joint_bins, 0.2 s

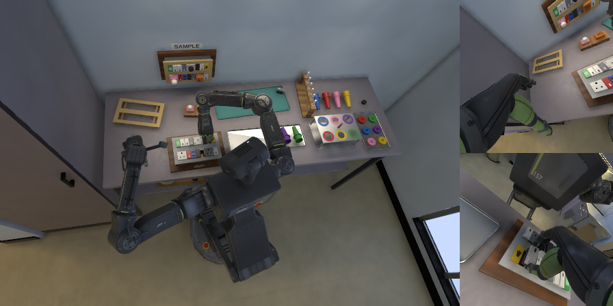R joints 102 10 -94 77 138 -98 -97, 377 14 106, 0 -2 -100, -98 21 0, 39, tips 14 20 124, 23 73 125, 5 74 125, -10 43 56, -22 42 51. L joints 34 116 11 118 117 -84 30, 303 358 305, 0 0 -100, -100 0 0, 96, tips 15 12 123, 21 -106 124, 4 -106 125, -13 -107 122, -28 -104 102. Torso joints 333. Base. Camera -248 322 1377, 35 -26 -90, -40 -91 11

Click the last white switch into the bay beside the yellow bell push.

125 129 127 129 125 130 127 66 128 128 128 128 128 128 128 128 128 128 128 128 128 128 128 128 128 128 128 128 128 128 255 128 128 128 128 128 128 128 128 128 128 128 128 128 128 128 128 128 128 128
